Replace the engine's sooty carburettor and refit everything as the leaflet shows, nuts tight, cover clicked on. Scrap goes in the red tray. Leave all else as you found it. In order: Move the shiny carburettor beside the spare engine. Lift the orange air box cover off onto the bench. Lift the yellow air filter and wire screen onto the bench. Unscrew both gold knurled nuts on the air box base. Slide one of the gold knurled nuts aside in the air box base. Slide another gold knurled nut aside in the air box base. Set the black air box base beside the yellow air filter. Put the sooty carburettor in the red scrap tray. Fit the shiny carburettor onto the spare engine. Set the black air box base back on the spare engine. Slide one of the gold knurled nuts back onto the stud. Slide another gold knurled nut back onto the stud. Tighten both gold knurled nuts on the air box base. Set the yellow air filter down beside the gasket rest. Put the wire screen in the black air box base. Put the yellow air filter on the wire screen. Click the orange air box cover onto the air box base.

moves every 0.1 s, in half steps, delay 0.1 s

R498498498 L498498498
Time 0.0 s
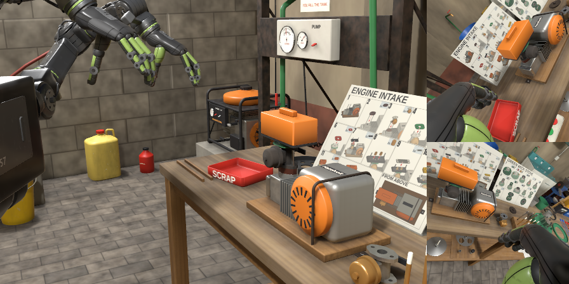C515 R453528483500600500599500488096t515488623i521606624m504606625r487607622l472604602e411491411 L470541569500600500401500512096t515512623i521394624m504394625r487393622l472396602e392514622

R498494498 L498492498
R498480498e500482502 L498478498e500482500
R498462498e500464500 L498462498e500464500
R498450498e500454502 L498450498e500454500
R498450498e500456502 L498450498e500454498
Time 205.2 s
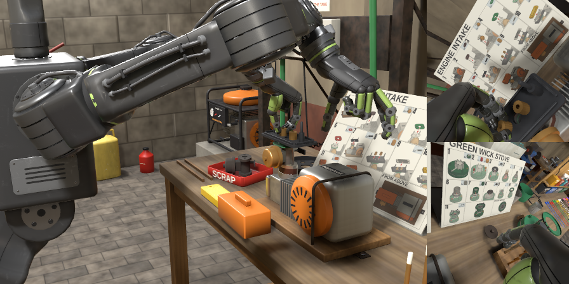C515 R562553466500600500585500448096t515491624i523602625m506603625r490541566l479539560e511505408 L538567533493597521405500470008t519465624i524441626m506444625r490458556l478458551e464523570

Lt500501500i500498500m500498500
Lt500503500i500496500m501496500
Lt499506500i500494500m500492500r500500501l500500501
L498496498t497511500i500492500m500488500r500500503l501502503
L500488494500492500500t496508500i500494500r500501504l501503504
L503480488500480500500t497503500i500497500m500496500r500502507l500501504
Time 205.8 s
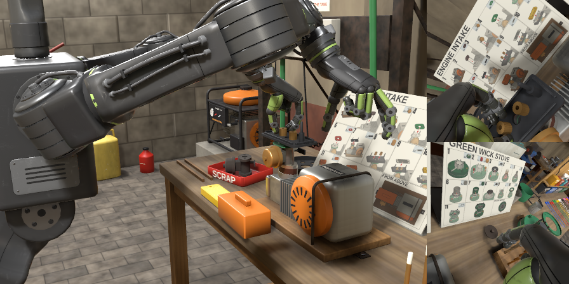C515 R562553466500600500585500448096t515491624i523602625m506603625r490541566l479539560e511505408 L538566533493597521405500470026t518474624i524432626m506433625r490458558l478459553e464523570

L509484477500466498500l500500503
L514494467500456498500t499499500i499501500r500500503l500500503
L516498465500454500500r500500502
L512500469500460500500r500500502
L507508480500472498500l501500501
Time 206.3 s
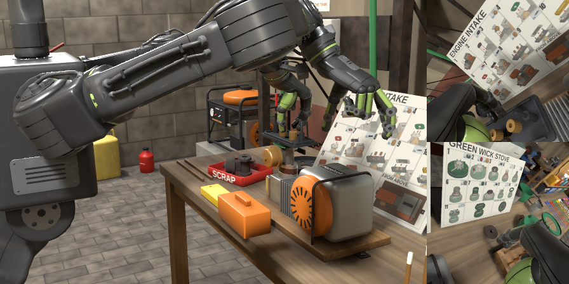C515 R563553466500600500585500448096t515491624i523602625m506603625r490541566l479539560e511505408 L542564525486597517421499439029t515475624i523432626m506431625r490460564l478460558e471522555

L502516492500484498500l501500501
L498512500
Ll500500501
hold
hold
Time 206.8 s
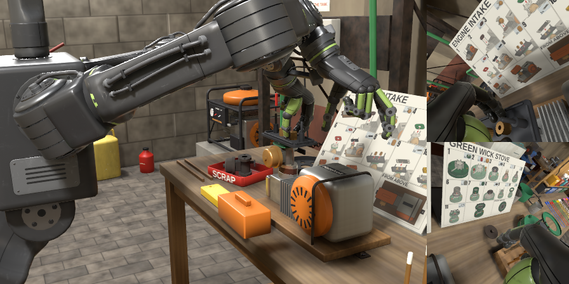C515 R562553466500600500585500448096t515491624i523602625m506603625r490541566l479539560e511505408 L543567523484598516428500430029t515475624i523432626m506431625r490460566l479461559e474524548

Lt500496500i500506500m500505500
hold
Lt500496500i500507499m500505500
Lt500496500i500507499m500505500
Lt500496500i500506500m500505500
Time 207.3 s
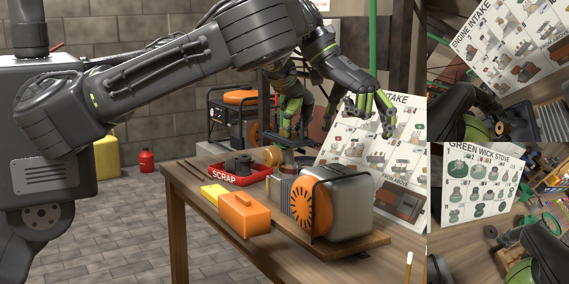C515 R562553466500600500585500448096t515491624i523602625m506603625r490541566l479539560e511505408 L543567523484598516428500431018t515471624i523439625m506437625r490460566l478461559e474524548

Lm500505500
Lt499496500i500499500m500506500
L496498500t499500500i500502499m500501499
Lt501490497i499507498m500505497r500500499l501500499
Lt502483494i498512496m499509495r500500497l501500497
L496498500500502500500t502482493m499510495
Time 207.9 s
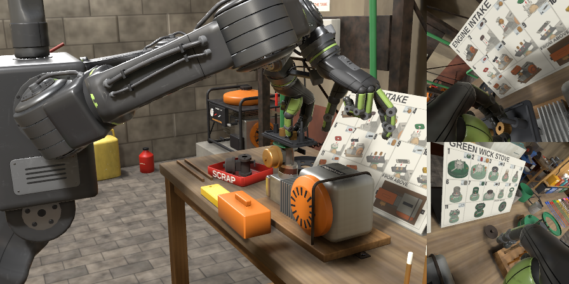C515 R562553466500600500585500448096t515491624i523602625m506603625r490541566l479539560e511505408 L543567523485598516428500431011t515467624i524442626m507440626r490460566l478461559e474524548

L494498500502514500500i498511496m499510495r500500497e495492510
L494496502502528500500t501482494i498511496m500511495r500500497l501500498
L494496502500536500500l501500498
L494496502498536500500t501480492i497512495m499512494r500500497l500500498
L494498502500536500500t500479491i497512495m499513494r500499497l500500498
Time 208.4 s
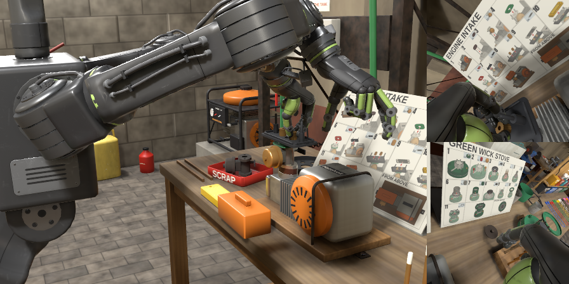C515 R562553466500600500585500448096t515491624i523602625m506603625r490541566l479539560e511505408 L543567523488597519417501445008t517465624i524444625m507441625r490460561l479460555e472522553

L496498500500536500500t499478491i497513495l500500498
L496498500500536502500t498478491i497514495r500499497l500499498
L496498500500538502500t497478491l500499498
L494498500500538500500r500499498
L494498500500534500500
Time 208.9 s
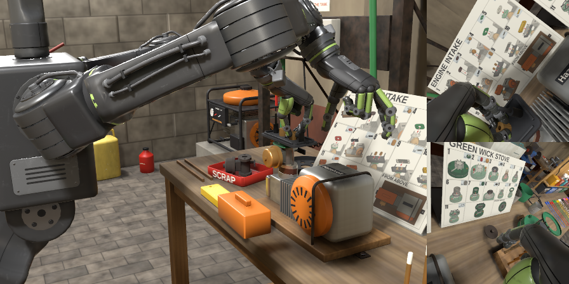C515 R562553466500600500585500448096t515491624i523603625m506603625r490541566l479539560e511505408 L543566523494597522403500476006t519464623i524445626m506442625r490459557l478460552e469524562

L496498502500526500500t496478491m499513493r500498499l500499499
L496498502500518500500e493498512
L496498500500514500500
L496498502500512500500
L496498502498512500500t494478491
